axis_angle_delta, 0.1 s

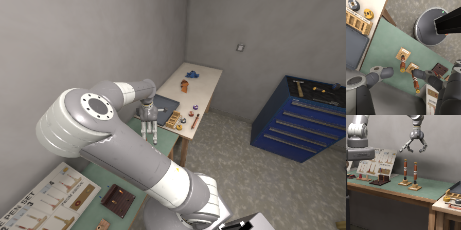R 523 -13 1189, 1 1 -100, -90 44 0, 45, tips 0 -35 158, 30 125 157, 0 33 160, -30 123 159. Base. Camera 10 118 1834, 60 -33 -73, -48 -88 0

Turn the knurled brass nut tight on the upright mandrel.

position: -0.1 -0.2 0.0; rotation: -0.65 0.74 -0.15 0.2; gripper: 4.4; thumb: 0.0 0.0 0.0; index: 0.0 0.1 -0.1; middle: 0.0 0.0 0.0; ring: 0.0 0.3 -0.2
base: 0.0 0.0 0.0
